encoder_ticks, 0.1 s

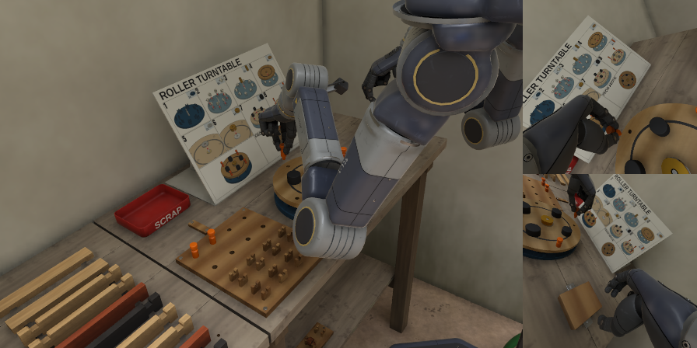R joints 35 17 -3 111 35 -106 -47, 420 -291 933, 0 0 -100, 84 54 0, 42, tips 15 18 124, 24 75 125, 6 75 125, -10 40 66, -22 39 60. L joints 22 30 -57 102 10 -78 18, 502 35 915, 9 3 -100, -92 39 -7, 4, tips 15 -34 125, 24 -52 126, 7 -55 126, -10 -42 58, -22 -42 52. Torso joints 614. Base. Camera -106 714 1413, 61 -59 -53, -74 -67 -9
2443,2240,2010,3309,2450,846,1509,42,15,18,124,24,75,125,6,75,125,-10,40,66,-22,39,60,2297,2384,1397,3204,2167,1158,2255,4,15,-34,125,24,-52,126,7,-55,126,-10,-42,58,-22,-42,52,614,0,0,2048

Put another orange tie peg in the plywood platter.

2443,2239,2010,3310,2450,846,1509,42,14,18,124,24,75,125,6,75,125,-10,40,66,-21,39,60,2276,2375,1392,3180,2147,1185,2274,0,16,-42,123,23,-48,125,6,-50,124,-11,-42,58,-22,-42,52,614,0,0,2048
